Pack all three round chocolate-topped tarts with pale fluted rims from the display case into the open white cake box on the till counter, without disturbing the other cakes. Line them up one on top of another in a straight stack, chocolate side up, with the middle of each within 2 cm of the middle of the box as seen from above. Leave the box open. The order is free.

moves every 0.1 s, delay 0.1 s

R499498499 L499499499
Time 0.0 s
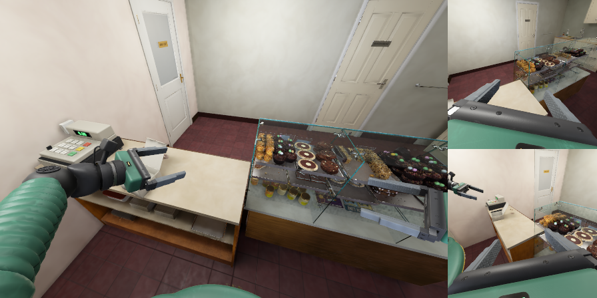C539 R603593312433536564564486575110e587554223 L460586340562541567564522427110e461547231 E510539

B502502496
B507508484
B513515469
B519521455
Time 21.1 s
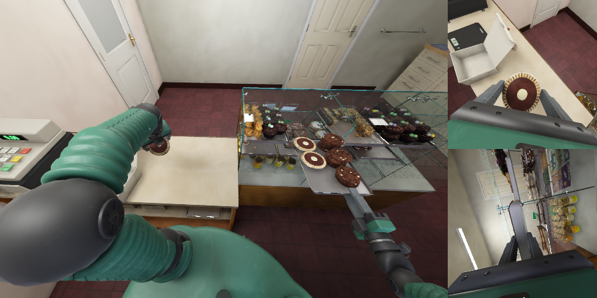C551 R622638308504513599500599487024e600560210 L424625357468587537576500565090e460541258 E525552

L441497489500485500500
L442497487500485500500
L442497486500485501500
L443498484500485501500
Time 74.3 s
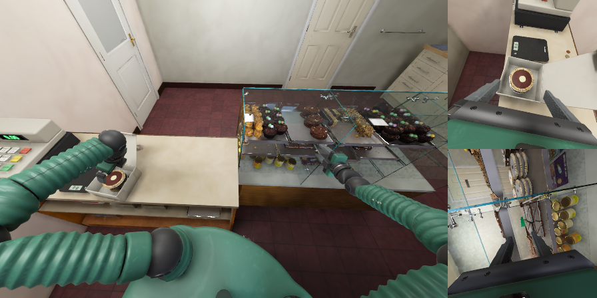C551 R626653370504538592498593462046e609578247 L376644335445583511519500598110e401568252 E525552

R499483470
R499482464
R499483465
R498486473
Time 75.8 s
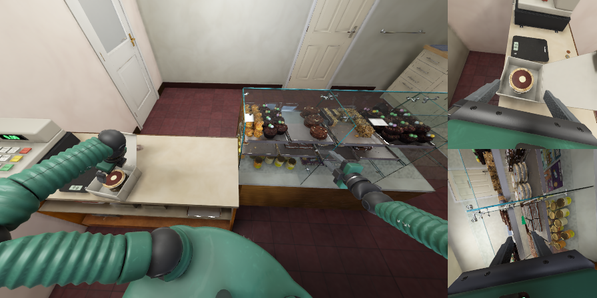C551 R625644353504538593498593462046e606567233 L376644335446583511519500598110e401568253 E525552

done
